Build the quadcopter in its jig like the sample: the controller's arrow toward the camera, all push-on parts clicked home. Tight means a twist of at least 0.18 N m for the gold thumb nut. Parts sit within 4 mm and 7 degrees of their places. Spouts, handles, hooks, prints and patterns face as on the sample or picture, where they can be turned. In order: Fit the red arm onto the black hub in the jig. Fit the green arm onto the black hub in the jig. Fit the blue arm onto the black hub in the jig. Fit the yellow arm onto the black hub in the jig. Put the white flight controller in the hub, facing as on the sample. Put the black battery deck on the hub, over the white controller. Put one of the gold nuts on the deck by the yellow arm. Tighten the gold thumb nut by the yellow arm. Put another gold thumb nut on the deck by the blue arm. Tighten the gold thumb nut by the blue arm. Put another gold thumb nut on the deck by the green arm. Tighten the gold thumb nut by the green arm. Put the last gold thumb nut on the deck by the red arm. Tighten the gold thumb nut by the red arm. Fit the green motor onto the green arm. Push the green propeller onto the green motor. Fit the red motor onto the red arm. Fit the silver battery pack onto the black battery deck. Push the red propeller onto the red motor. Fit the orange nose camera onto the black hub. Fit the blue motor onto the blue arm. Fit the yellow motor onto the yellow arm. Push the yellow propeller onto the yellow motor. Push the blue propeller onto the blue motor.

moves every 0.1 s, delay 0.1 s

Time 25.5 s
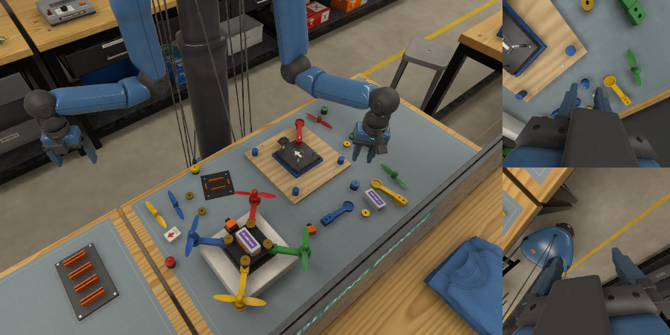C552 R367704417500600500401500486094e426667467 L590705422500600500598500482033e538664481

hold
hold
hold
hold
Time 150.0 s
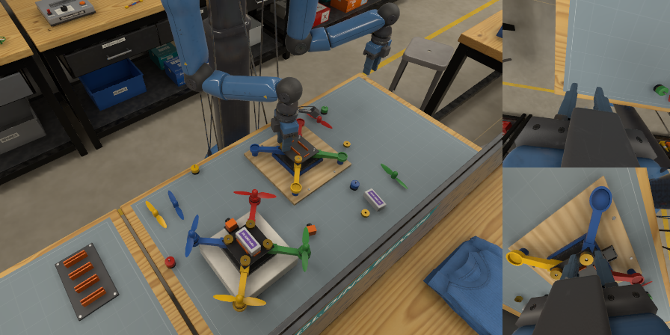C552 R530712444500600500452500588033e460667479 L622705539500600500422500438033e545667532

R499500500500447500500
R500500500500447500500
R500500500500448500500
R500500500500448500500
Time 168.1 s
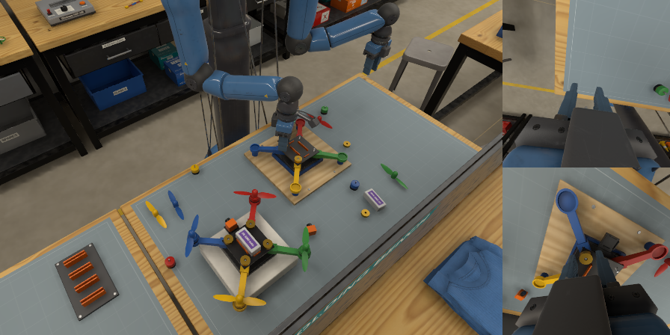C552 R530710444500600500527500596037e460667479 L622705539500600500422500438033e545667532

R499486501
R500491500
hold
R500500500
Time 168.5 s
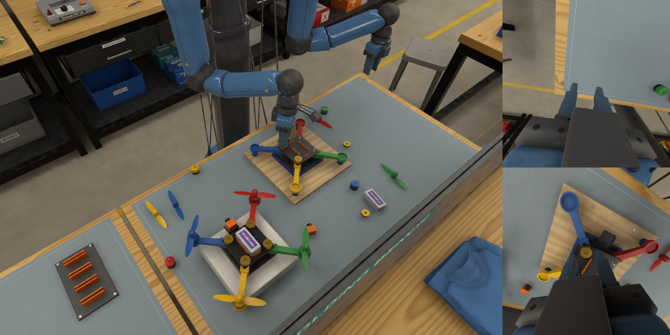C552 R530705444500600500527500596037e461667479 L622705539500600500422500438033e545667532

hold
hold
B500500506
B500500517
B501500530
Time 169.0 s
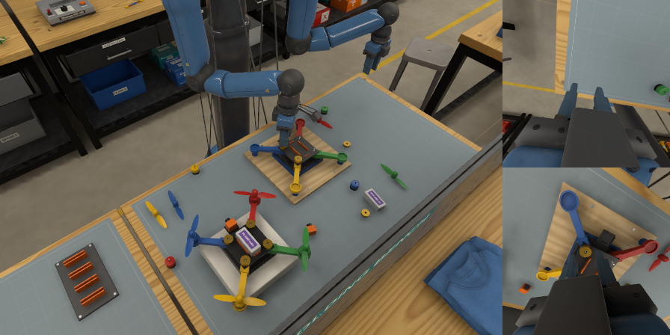C552 R532705445500600500524500597037e462667478 L621705542500600500423500436033e545667533

B501500541
B501499551
B501499559
B502500566
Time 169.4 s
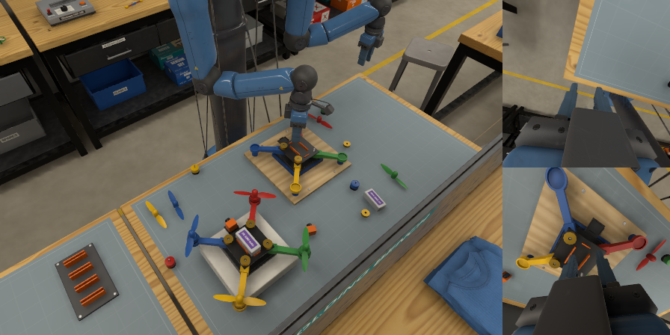C552 R544705451500600500509500600037e470667473 L617705561500600500434500425033e543667540

B502500571
B502499574
B502499575
B502500574
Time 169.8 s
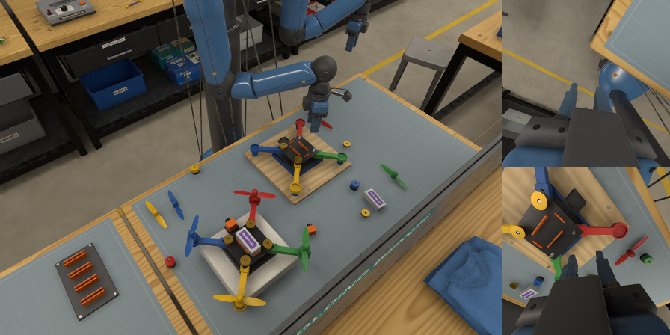C552 R560705464500600500487500599037e482667468 L606705587500600500452500412033e539667550

B502500571
B501500565
B501499558
B501499549
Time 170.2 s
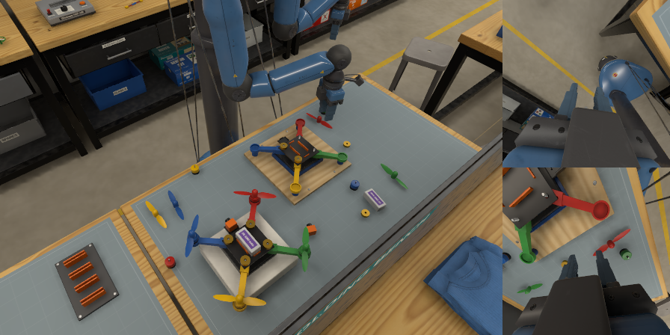C552 R571705478500600500467500594037e494667467 L591705608500600500471500404033e533667558

B501500539
B501500528
B500500516
hold
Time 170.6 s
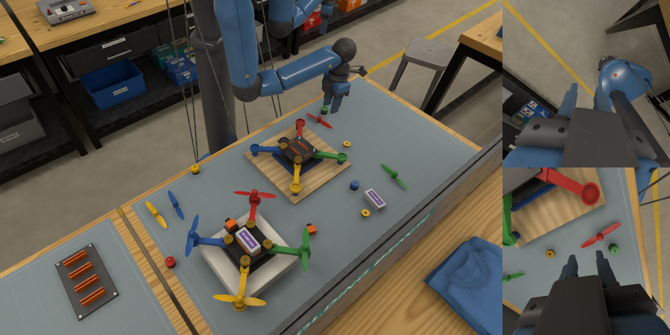C552 R575705485500600500458500591037e500667467 L583705617500600500480500402033e529667561

hold
hold
hold
hold
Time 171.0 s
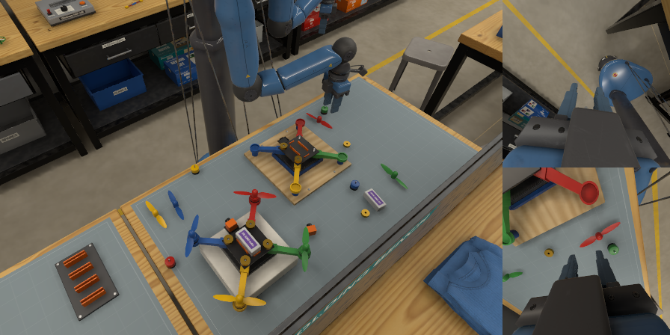C552 R575705485500600500458500591037e500667467 L583705616500600500480500402033e529667562

R502502497500495500509
R504504493500488500500
R508506487500480500500
R511508482500473500500
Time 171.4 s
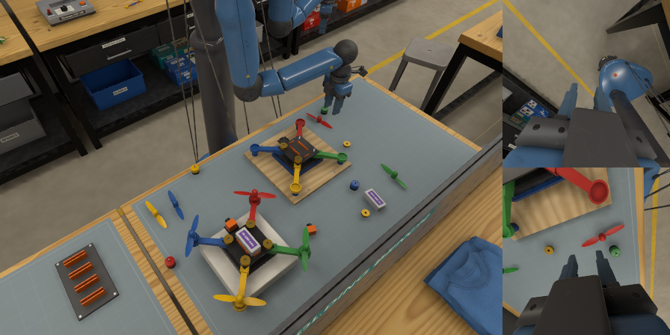C552 R577707482500600500443500582045e500667467 L583705617500600500480500402033e529667562

R512508480500470500500
R512507480500468500500
R512505480500468500500
R512504480500468500500
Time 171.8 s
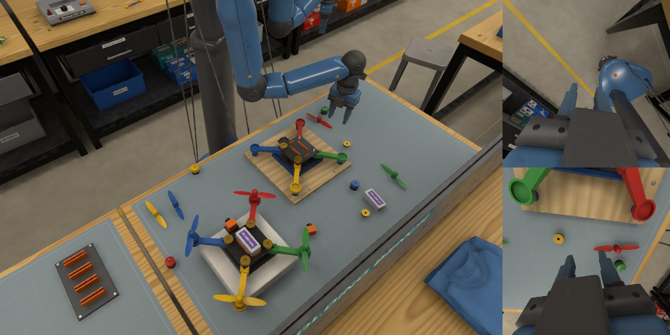C552 R582710473500600500411500546046e504667466 L583705616500600500480500402033e529667562

R512503480500467500500
R512503480499468500500
R513506480499469499500
R511511482500471499500
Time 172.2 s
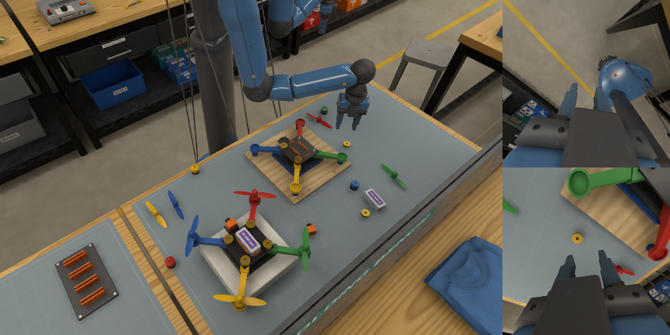C552 R588713464500600500400500499046e509666465 L583705617500600500480500402033e529667562

R507515488500480500500
R504516494500490500500
R501510498500496500500
hold
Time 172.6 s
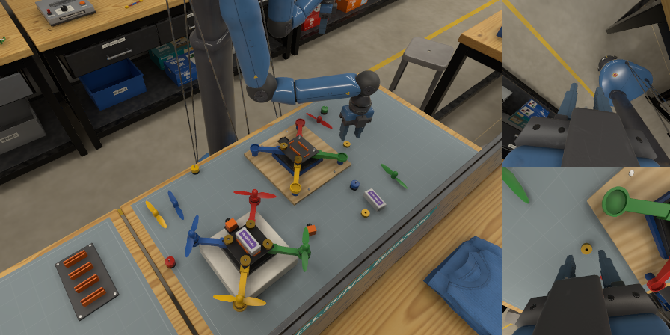C552 R590719460500600500402500479046e511666464 L583705616500600500480500402033e529667562

hold
R500508499
R500517499
R499520499499500500500
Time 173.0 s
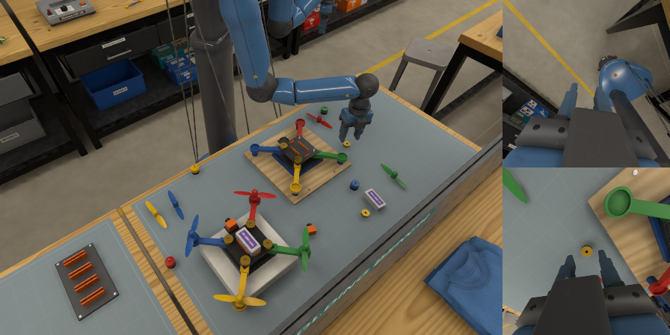C552 R590722460500600500402500479046e511666464 L583705617500600500480500402033e529667562

R499518499
R499511500
R500503500
hold
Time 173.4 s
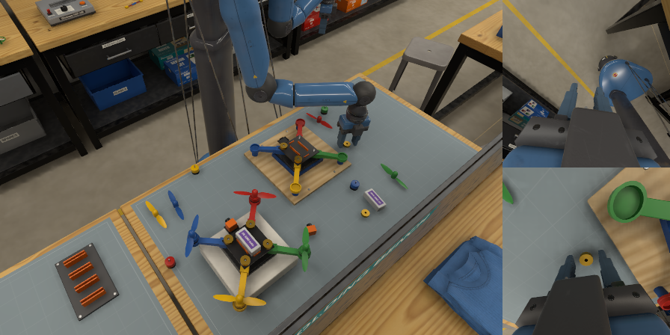C552 R590727460500600499402500479046e510666464 L583705616500600500480500402033e529667562

hold
R500500500500500500460
R500500500500500500460
R500500500500500500460
hold
R500499500500500500461
hold
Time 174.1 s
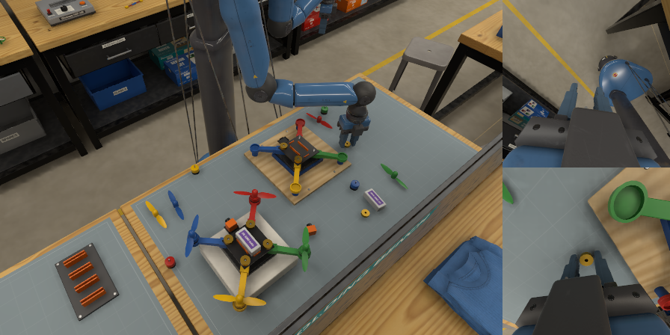C552 R590728460500600499402500479025e510666464 L583705616500600500480500402033e529667562

R500500500
hold
R499495500
R499486500
R497474499500497500500
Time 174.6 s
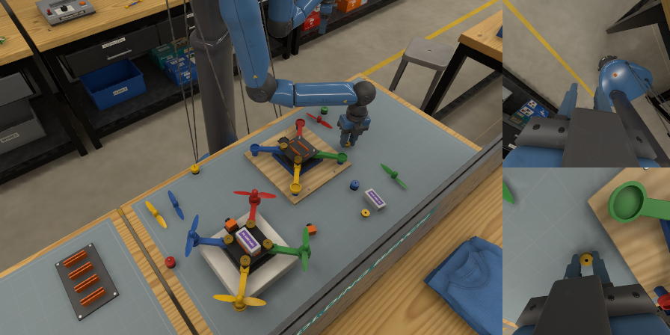C552 R590726460500600499402500479025e510666464 L583705616500600500480500402033e529667562

R493460496500491500500
R486457492500482500500
R479465489500473501500
R474475486500468501500
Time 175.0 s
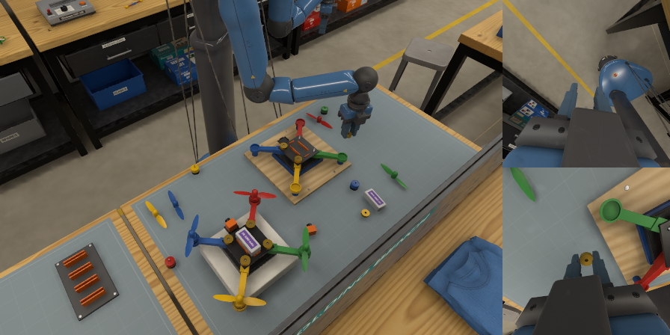C552 R586709457501600500409501460025e506667464 L583705617500600500480500402033e529667562

R473485485500466500500
R473493486500466501500
R473497486500466501500
R473500485500466500500
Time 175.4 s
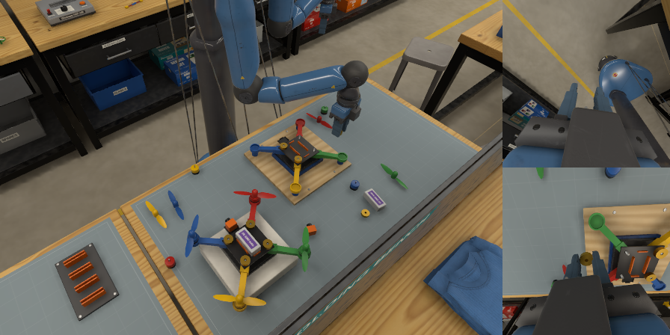C552 R575704452501600500435501424025e499667464 L583705616500600500480500402033e529667562

R473501485499466500500
R473502486499466500500
R474504486500466501500
R478507488500471501500
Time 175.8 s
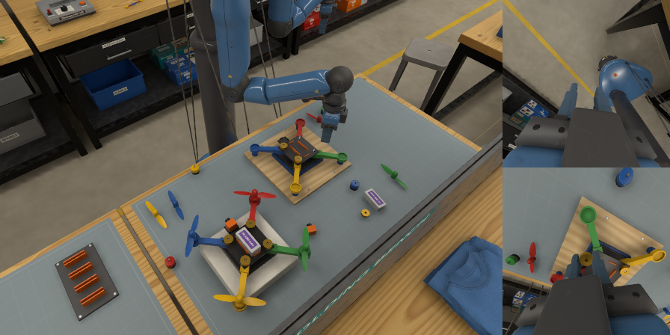C552 R562704444501600501489501401025e487667467 L583705616500600500480500402033e529667562

R485509492499480500500
R492507495499489500500
R497503498
R499501500500499500500
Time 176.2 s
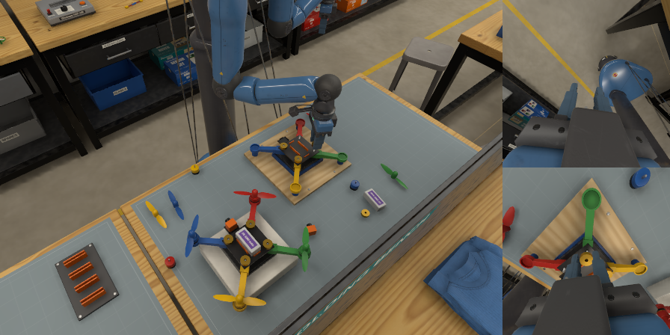C552 R556707441500600500515500401025e484667469 L583705616500600500480500402033e529667562

hold
hold
R500501500
R500503500
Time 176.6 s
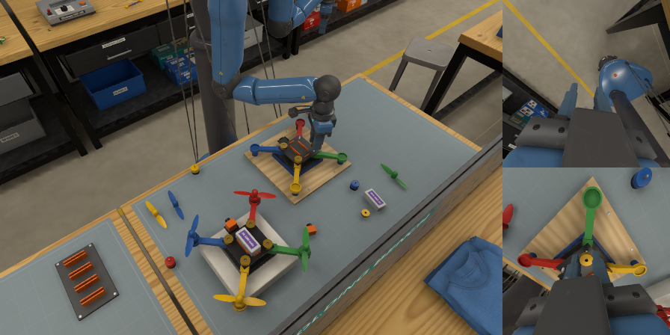C552 R556708441500600500515500401025e483667469 L583705616500600500480500402033e529667562

R500504500
R500505500
R500505500
R500504500
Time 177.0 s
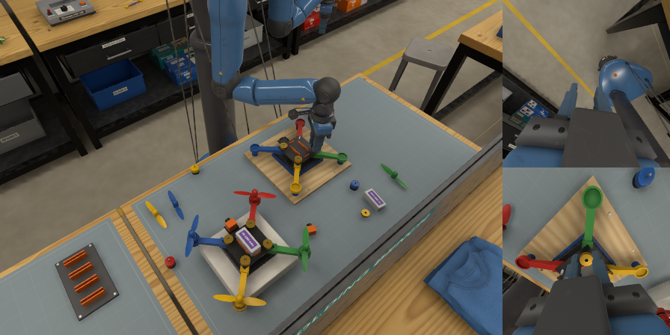C552 R556710441500600500515500401025e483667469 L583705616500600500480500402033e529667562

R500504500
R500506501
R500505501
hold
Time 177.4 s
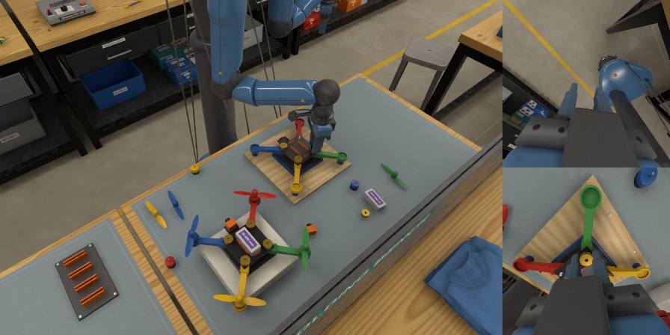C552 R556712441500600500515500401025e483667469 L583705616500600500480500402033e529667562

hold
R500500500500521500500
R500500500500543500500
R500500500500549500500
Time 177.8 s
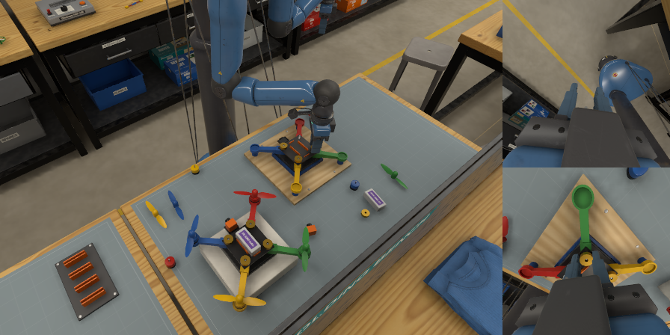C552 R556712441500600500483500401025e483667469 L583705616500600500480500402033e529667562

R500500500500549500500
R500500500500550500500
R500500500500550500500
R500500500500550500500
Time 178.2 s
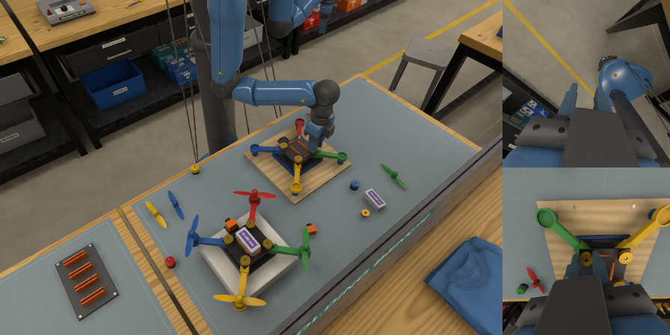C552 R556712441500600500420500440025e483667469 L583705616500600500480500402033e529667562

R500500500500549500500
R500500500500549500500
R500500500500550500500
R500500500500550500500
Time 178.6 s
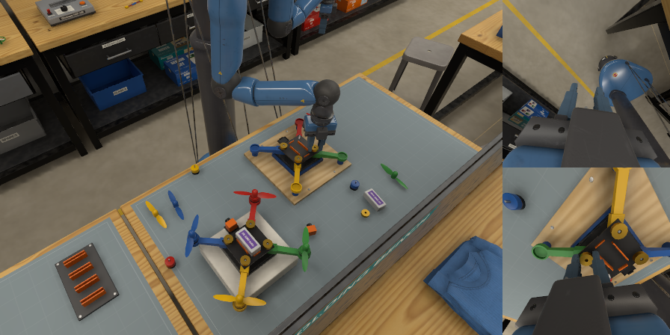C552 R556712441500600500401500512025e483667469 L583705616500600500480500402033e529667562

R500500500500550500500
R500500500500550500500
R500500500500550500500
R500500500500549500500
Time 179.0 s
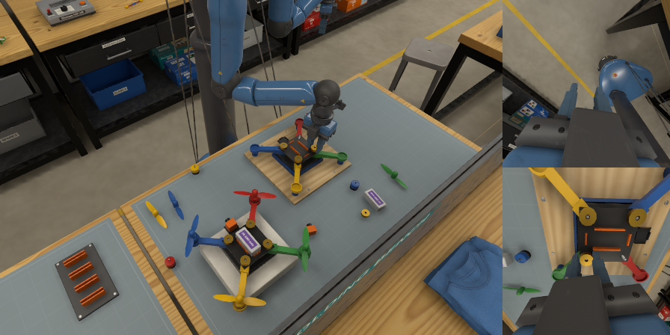C552 R556712441500600500437500578025e483667469 L583705617500600500480500402033e529667562

R500500500500549500500
R501500500500550500500
R501500500500546500500
R500500500500528500500
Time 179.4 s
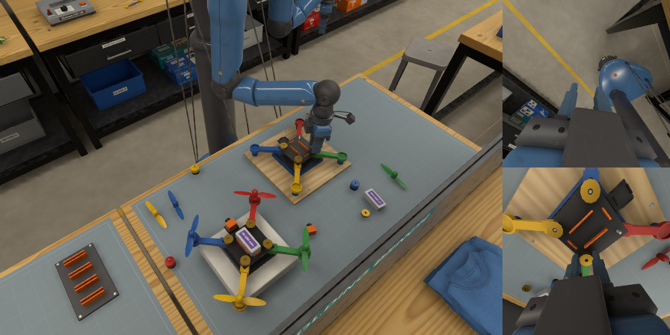C552 R556712441500600500505500600025e483667469 L583705617500600500480500402033e529667562

R500500500500510500500
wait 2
R500500500500500500510
R500500500500500500508
hold
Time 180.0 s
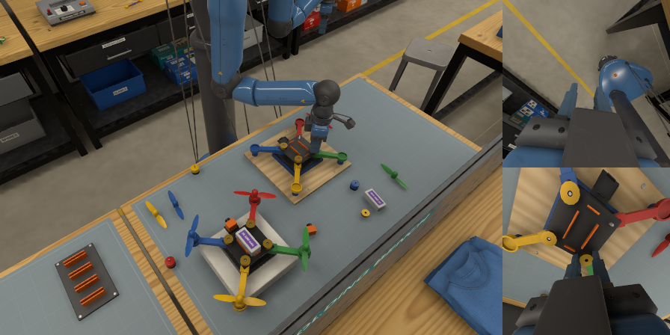C552 R556712441500600500514500599025e483667469 L583705616500600500480500402033e529667562

hold
R500500500500496500500
R500500500500477500500
R500500500500457500500
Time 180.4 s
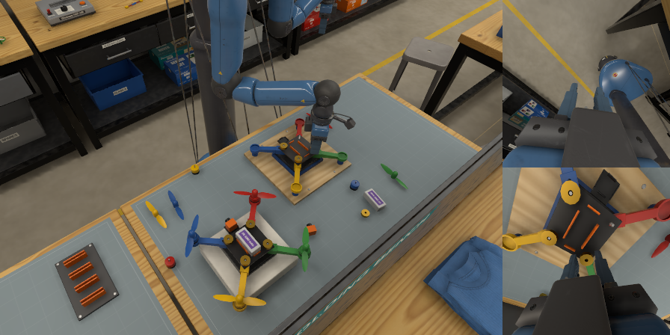C552 R556712441500600500507500600033e483667469 L583705616500600500480500402033e529667562

R500499500500448500500
R500499500500447500500
R500499500500447500500
R500500500500446500500
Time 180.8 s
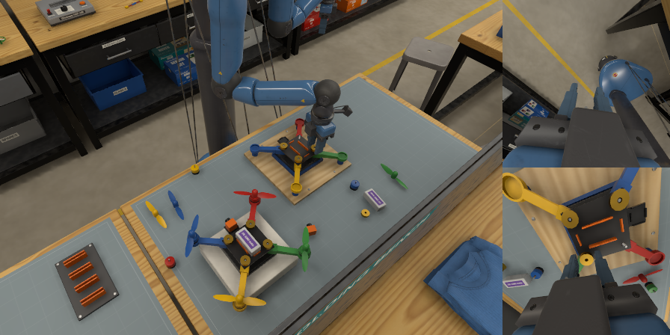C552 R556712441500600500435500576033e483667469 L583705616500600500480500402033e529667562

R500500500500446500500
R500500500500447500500
R500500500500447500500
R500500500500446500500
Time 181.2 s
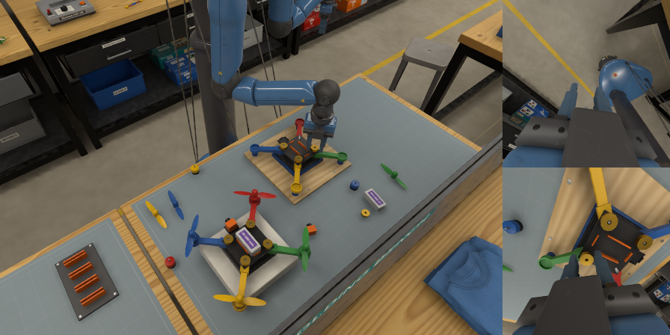C552 R556712441500600500400500504033e483667469 L583705616500600500480500402033e529667562

R500499500500447500500
R500499500500447500500
R500500500500446500500
R500500500500446500500
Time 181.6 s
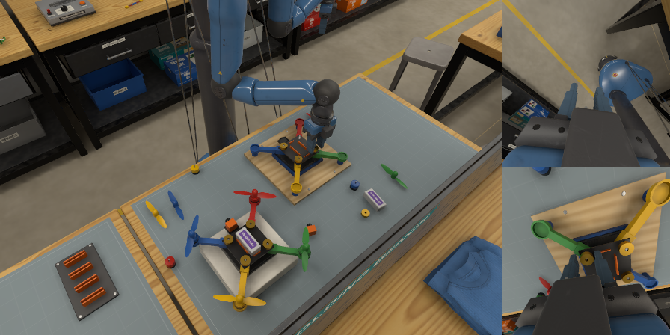C552 R556711441500600500429500429033e483667469 L583705616500600500480500402033e529667562

R500500500500447500500
R500500500500447500500
R500500500500446500500
R500500500500446500500
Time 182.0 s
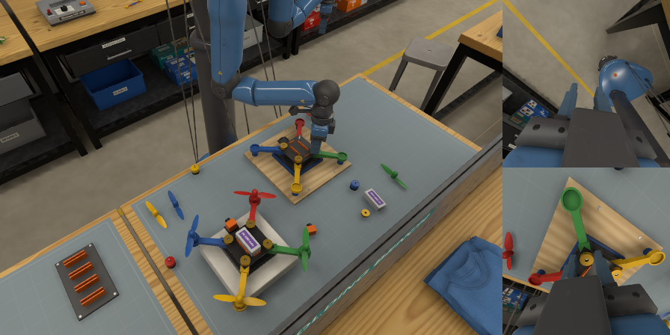C552 R556712441500600500504500400033e483667469 L583705616500600500480500402033e529667562

R499500500499447500500
R499499500499447500500
R500499500500446500500
R500500500500446500500
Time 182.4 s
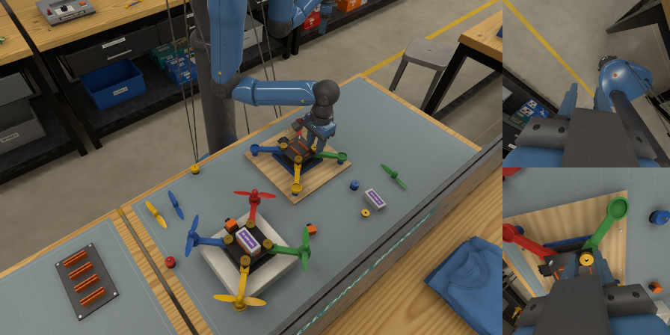C552 R556711441500600500576500435033e483667469 L583705616500600500480500402033e529667562

R500500500500447500500
R500500500500447500500
R500500500500446500500
R500500500500446500500
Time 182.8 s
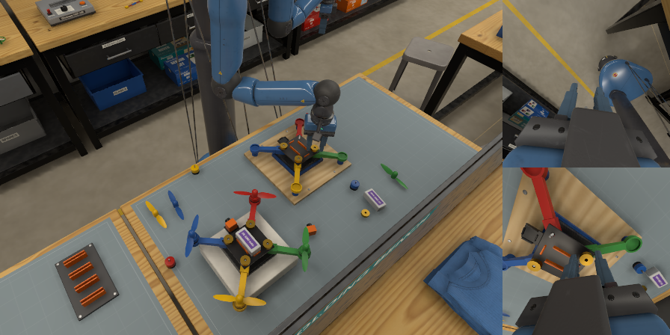C552 R556712441500600500599500511033e483667469 L583705616500600500480500402033e529667562

R500500500500447500500
R500500500500450500500
R500499500500469500500
hold
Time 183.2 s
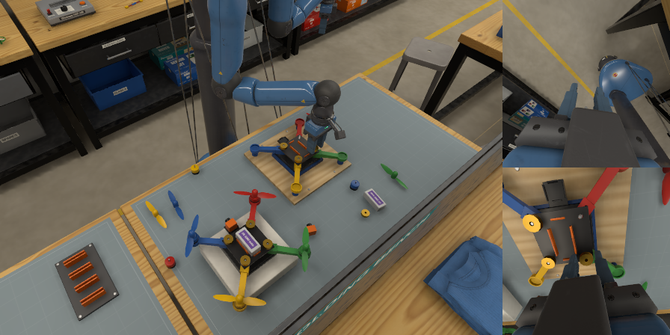C552 R556712441499600500564500576033e483667469 L583705616500600500480500402033e529667562

hold
hold
R500500500500500500485
hold
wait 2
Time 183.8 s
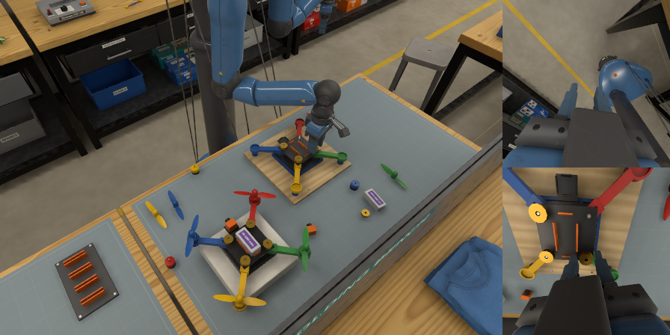C552 R556712441499600500562500579033e483667469 L583705616500600500480500402033e529667562

hold
hold
R500500500500512500500
R500500500499534499492
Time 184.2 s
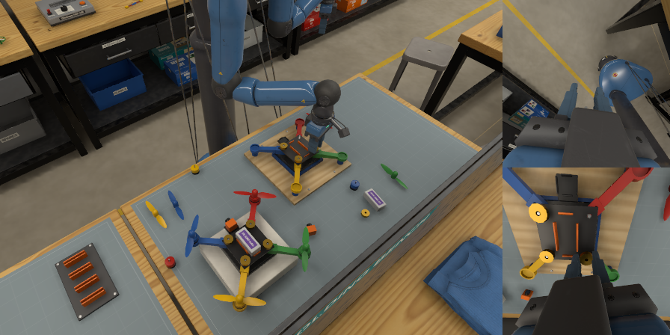C552 R556712441499600500564500577024e483667469 L583705616500600500480500402033e529667562

R499500500499549499500
R499500500500553500504
R500500500501553500500
R500500500500554500500
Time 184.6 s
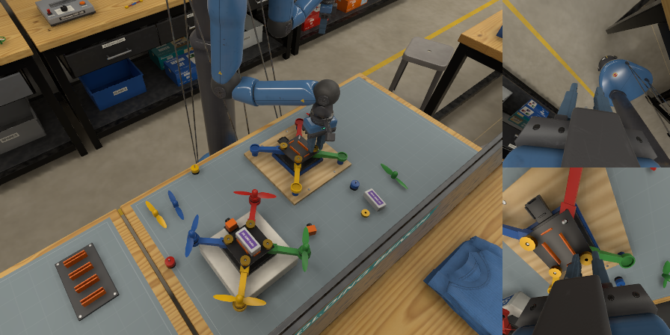C552 R556712441500600500599500515023e483667469 L583705617500600500480500402033e529667562

R500500500500554500500
R500500500500554500500
R500500500500554500500
R500500500500553500500
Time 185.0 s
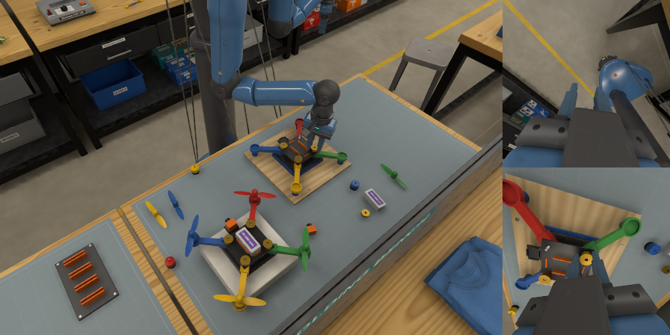C552 R556712441500600500578500438023e483667469 L583705617500600500480500402033e529667562

R500500500500553500500
R500500500500554500500
R500500500500554500500
R500500500500553500500
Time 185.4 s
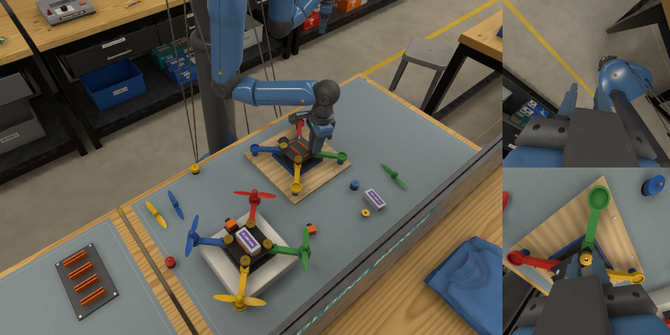C552 R556712441500600500507500400023e483667469 L583705617500600500480500402033e529667562

R500500500500553500500
R500500500500554500500
R500500500500554500500
R500500500500554500500
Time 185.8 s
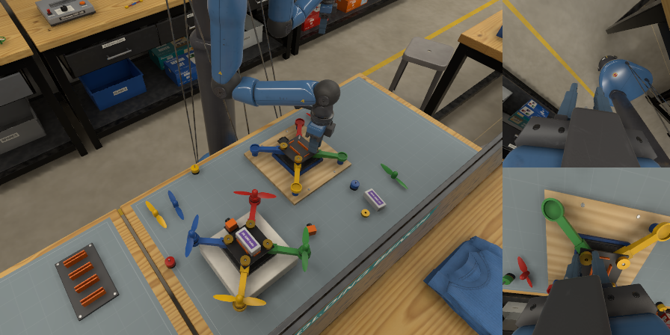C552 R556712441500600500432500427023e483667469 L583705617500600500480500402033e529667562

R500500500500553500500
R500500499500553500500
R500500499500554500500
R500500500500554500500
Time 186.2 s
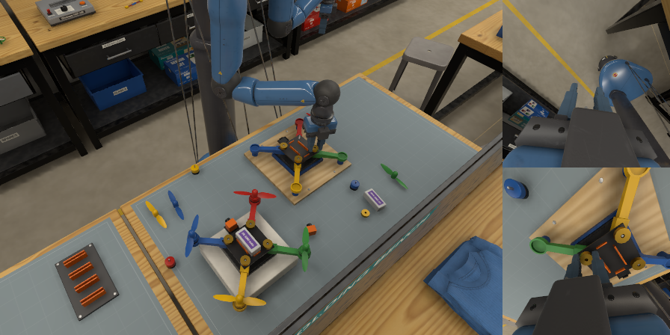C552 R556712441500600500400500500023e483667469 L583705617500600500480500402033e529667562

R500500500500554500500
R500500500500553500500
R500500500500553500500
R500500500500554500500
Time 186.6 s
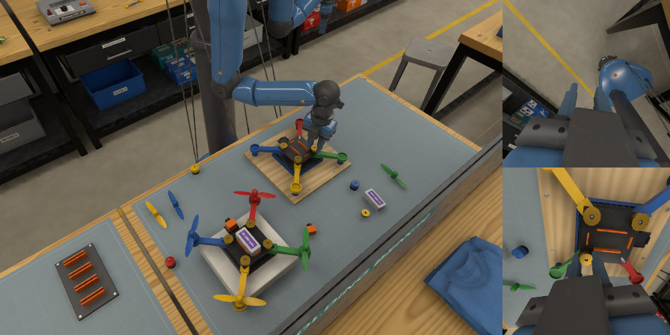C552 R556712441500600500432500573023e483667469 L583705616500600500480500402033e529667562

R500500500500554500500
R500500500500553500500
R500500501500541500500
R500500501500520500500
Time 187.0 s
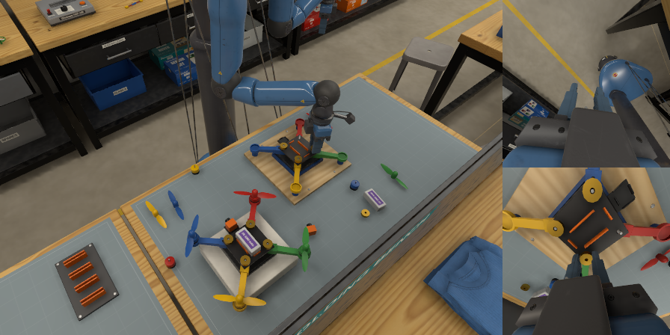C552 R556712441500600500504500600023e483667469 L583705616500600500480500402033e529667562

hold
hold
R499500500500500500510
hold
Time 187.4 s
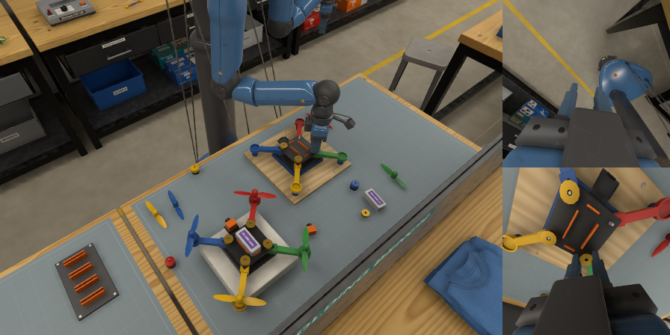C552 R556712441500600500515500599023e483667469 L583705616500600500480500402033e529667562

hold
hold
R500499500500496500500
R500499500500477500500
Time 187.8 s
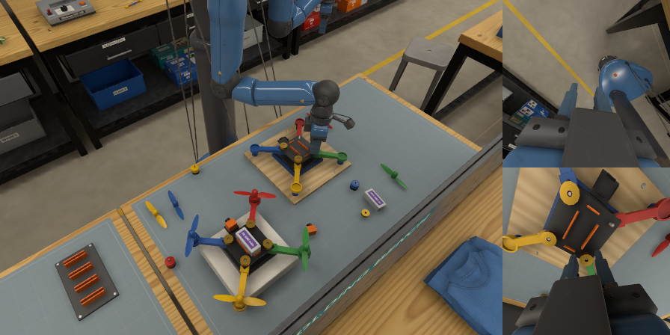C552 R556712441500600500512500599033e483667469 L583705617500600500480500402033e529667562

R501500500500457500500
R501500500500448500500
R500500500500446500500
R499499500500446500500
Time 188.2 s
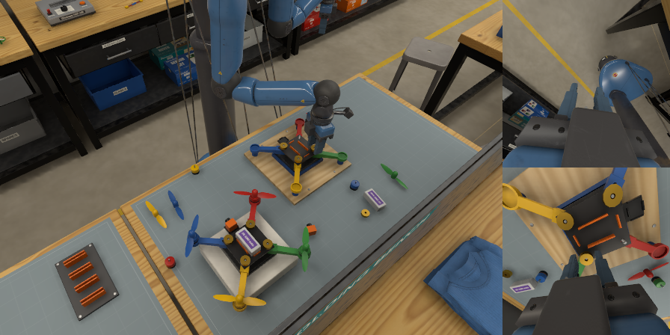C552 R556712441500600500442500582033e483667469 L583705616500600500480500402033e529667562

R500499500500447500500
R500500500500447500500
R500500500500446500500
R500500500500446500500
